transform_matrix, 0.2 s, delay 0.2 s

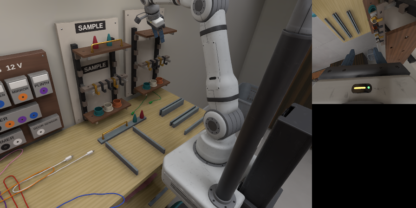R 613 -172 507, 4 -43 -90, 97 -18 13, 58. Base. Camera -169 586 793, 59 -59 -55, -67 -74 8
matrix: 0.222 0.974 0.036 0.613 0.882 -0.185 -0.434 -0.172 -0.416 0.128 -0.900 0.507; gripper: 0.058
base: 0.000 0.000 0.000

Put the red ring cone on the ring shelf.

matrix: 0.363 0.930 0.051 0.605 0.906 -0.340 -0.253 -0.142 -0.218 0.138 -0.966 0.408; gripper: 0.042
base: 0.000 0.000 -0.001
